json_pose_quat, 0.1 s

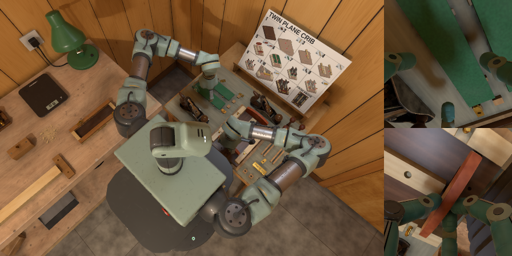R 332 -23 66, 7 -1 -100, -100 0 -7, 9, tips 0 -17 146, 8 7 144, -8 7 144. L 474 247 60, 0 0 -100, 100 1 0, 80, tips 0 48 147, 42 -24 147, -41 -24 147. Base. Camera -53 -159 1153, 28 27 -92, 70 -72 0
{"right": {"position": [0.332, -0.023, 0.066], "rotation": [0.024, -0.707, 0.706, -0.028], "gripper": 0.009, "thumb": [0.000, -0.017, 0.146], "index": [0.008, 0.007, 0.144], "middle": [-0.008, 0.007, 0.144]}, "left": {"position": [0.474, 0.247, 0.060], "rotation": [0.000, 0.705, 0.709, -0.003], "gripper": 0.080, "thumb": [0.000, 0.048, 0.147], "index": [0.042, -0.024, 0.147], "middle": [-0.041, -0.024, 0.147]}, "base": [0.000, 0.000, 0.000]}

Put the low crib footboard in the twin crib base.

{"right": {"position": [0.332, -0.023, 0.063], "rotation": [0.028, -0.707, 0.706, -0.032], "gripper": 0.000, "thumb": [0.000, -0.008, 0.143], "index": [0.005, 0.002, 0.141], "middle": [-0.004, 0.002, 0.141]}, "left": {"rotation": [0.000, 0.705, 0.709, -0.002], "index": [0.042, -0.024, 0.146], "middle": [-0.041, -0.024, 0.146]}}
